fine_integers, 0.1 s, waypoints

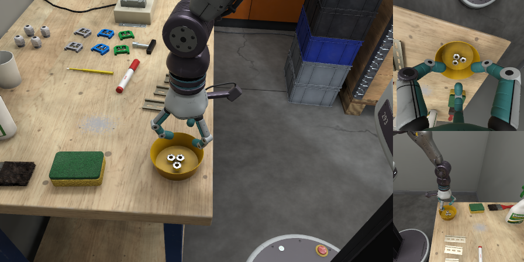R 461 -75 84, 0 0 -100, 27 96 0, 45, tips 0 -29 111, 25 14 112, -25 15 111. Camera 444 342 544, -1 -68 -73, -100 -4 5
46105,-7453,8417,4242,31112,-16,4478,0,-2918,11145,2506,1447,11155,-2525,1458,11110

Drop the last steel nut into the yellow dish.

42997,-6918,12984,4028,31173,-7,4526,0,-2953,11149,2602,1467,11159,-2618,1476,11102
